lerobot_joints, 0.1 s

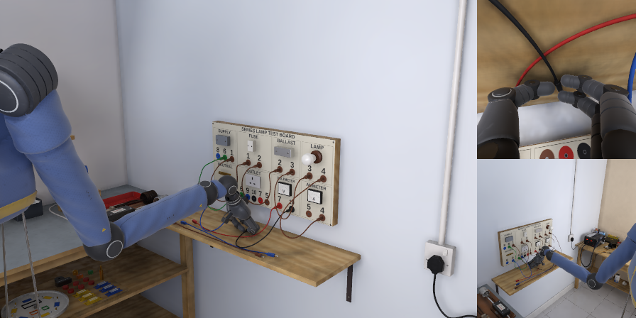R joints 25 -1 25 79 14 -68 -98, 943 -499 831, 53 -13 -84, 49 86 17, 7, tips 0 -14 159, 15 16 160, -15 13 160. Torso joints 887. Base. Camera -832 -1059 1577, 92 31 -24, 32 -95 -1
{"j1.pos": 25.1, "j2.pos": -1.5, "j3.pos": 24.9, "j4.pos": 78.9, "j5.pos": 14.1, "j6.pos": -67.7, "j7.pos": -97.9, "grip.pos": 4, "thumb_x.pos": 0.0, "thumb_y.pos": -14.3, "thumb_z.pos": 159.0, "index_x.pos": 15.2, "index_y.pos": 16.1, "index_z.pos": 160.1, "middle_x.pos": -15.2, "middle_y.pos": 13.3, "middle_z.pos": 160.3, "t1.pos": 887.3, "forward.pos": 0.0, "left.pos": 0.0, "turn_left.pos": 0.0}

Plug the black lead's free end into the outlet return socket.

{"j1.pos": 24.9, "j2.pos": -1.5, "j3.pos": 25.0, "j4.pos": 78.6, "j5.pos": 14.0, "j6.pos": -67.4, "j7.pos": -97.9, "grip.pos": 0, "thumb_x.pos": 0.0, "thumb_y.pos": -10.3, "thumb_z.pos": 159.0, "index_x.pos": 15.2, "index_y.pos": 10.7, "index_z.pos": 160.3, "middle_x.pos": -15.2, "middle_y.pos": 8.3, "middle_z.pos": 160.3, "t1.pos": 887.0, "forward.pos": 0.0, "left.pos": 0.0, "turn_left.pos": 0.0}
